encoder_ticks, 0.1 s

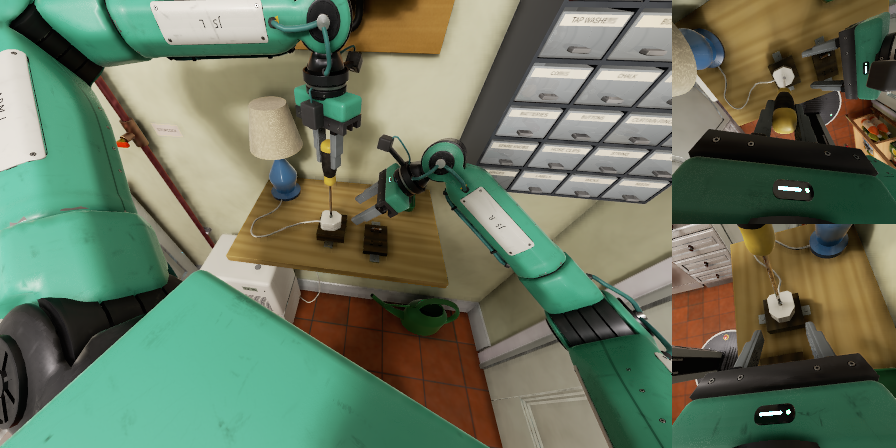R joints 65 6 -59 96 -93 80 -29, 489 179 954, -22 65 -72, 95 33 0, 63. L joints -45 128 67 118 -60 91 -132, 462 245 1085, 0 0 -100, -22 -98 0, 28. Torso joints 542. Camera 124 40 1331, 58 32 -75, 49 -87 0
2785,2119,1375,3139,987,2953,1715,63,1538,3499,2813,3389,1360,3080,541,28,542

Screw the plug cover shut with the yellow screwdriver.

2785,2119,1375,3139,987,2953,1715,63,1574,3510,2767,3390,1375,3056,841,0,543
